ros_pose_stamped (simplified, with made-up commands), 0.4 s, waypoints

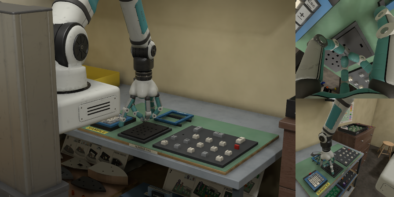R 537 175 54, 0 0 -100, 10 -100 0, 15, tips 0 -15 133, 89 -29 145, 9 13 133, -9 12 133, -90 -29 145. Base. Camera -658 -990 640, 69 66 -29, 69 -72 0
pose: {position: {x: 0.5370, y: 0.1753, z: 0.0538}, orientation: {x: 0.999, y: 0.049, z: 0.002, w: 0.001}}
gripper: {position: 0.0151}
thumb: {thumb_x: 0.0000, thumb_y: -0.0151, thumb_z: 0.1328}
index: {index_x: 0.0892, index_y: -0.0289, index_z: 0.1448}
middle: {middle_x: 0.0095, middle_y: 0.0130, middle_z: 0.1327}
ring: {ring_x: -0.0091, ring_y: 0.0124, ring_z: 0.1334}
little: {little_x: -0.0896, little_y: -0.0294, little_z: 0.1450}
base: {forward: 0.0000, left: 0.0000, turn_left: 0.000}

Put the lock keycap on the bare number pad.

pose: {position: {x: 0.5362, y: 0.1761, z: 0.0511}, orientation: {x: 0.999, y: 0.049, z: 0.002, w: -0.002}}
gripper: {position: 0.0002}
thumb: {thumb_x: 0.0000, thumb_y: -0.0100, thumb_z: 0.1289}
index: {index_x: 0.0898, index_y: -0.0290, index_z: 0.1446}
middle: {middle_x: 0.0062, middle_y: 0.0089, middle_z: 0.1289}
ring: {ring_x: -0.0052, ring_y: 0.0073, ring_z: 0.1293}
little: {little_x: -0.0895, little_y: -0.0294, little_z: 0.1451}
base: {forward: 0.0000, left: 0.0002, turn_left: 0.000}
